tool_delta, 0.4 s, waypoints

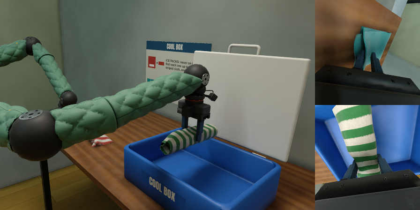R 133 328 788, 0 100 0, 67 0 -74, 54. L -562 486 1359, -42 73 53, -46 -68 57, 20. Camera 525, 1 27 96, 100 -3 0

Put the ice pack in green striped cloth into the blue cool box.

R500500499500500500490 L500490480501500500506
